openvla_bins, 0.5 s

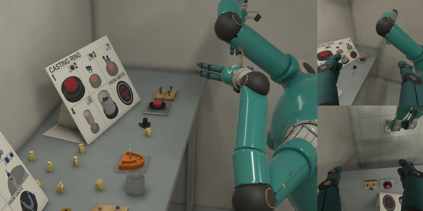R 306 -235 1968, 0 91 42, -23 41 -88, 126, tips 0 -75 146, 12 74 147, -12 74 147. L 194 -106 1470, -19 -24 95, 98 1 20, 126, tips 0 75 145, 12 -74 147, -12 -74 147. Base. Camera 1706, 0 -91 -42

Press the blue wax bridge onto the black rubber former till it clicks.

120 132 132 118 145 140 218 128 138 128 128 118 128 128 118 128 105 143 116 109 123 124 216 128 117 128 128 139 128 128 139 128 128 128 128
